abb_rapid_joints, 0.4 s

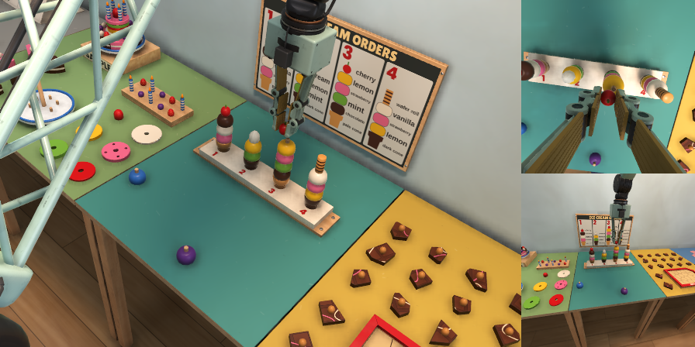R joints -14 48 97 1 37 13, 821 204 225, -2 1 -100, 0 -100 -1, 24. Torso joints 224. Camera 62 -288 883, 60 43 -67, 64 -76 9
MoveAbsJ [-14.2,47.5,96.7,1.3,36.6,13.1], vmax, fine, tool0;
g_MoveTo 23.8;
Set_torso [223.9];

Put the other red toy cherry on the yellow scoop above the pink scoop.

MoveAbsJ [-13.7,48.1,96.4,0.2,35.7,13.6], vmax, fine, tool0;
g_MoveTo 14.2;
